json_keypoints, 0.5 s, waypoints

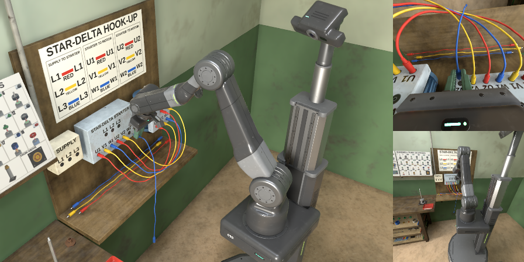R 139 -604 973, 6 -35 -94, 99 16 1, 12. Base. Camera 939 465 1903, -60 -56 -57, -68 73 0
{"arm": {"points": [131.8, -562.2, 1084.9, 123.7, -606.6, 972.6, 154.9, -601.5, 972.8]}, "base": [0.0, 0.0, 0.000]}

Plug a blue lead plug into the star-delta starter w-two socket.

{"arm": {"points": [132.3, -565.2, 1084.1, 130.0, -608.8, 971.9, 149.7, -605.6, 972.1]}}
